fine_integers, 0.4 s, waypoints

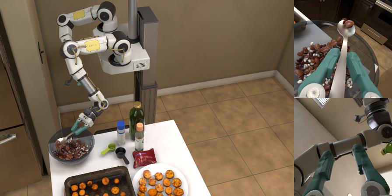R 310 211 217, 8 97 23, -45 24 -86, 30. L 365 504 135, 79 55 -26, 58 -81 5, 10. Camera 370 1631 1346, -23 -70 -67, -96 28 3
31032,21127,21730,-12897,3823,3414,3000,36547,50386,13454,-21374,-7297,-16666,983

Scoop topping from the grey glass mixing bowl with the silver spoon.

30955,21110,21728,-12881,3846,3449,3000,36629,50446,13528,-21376,-7319,-16669,14
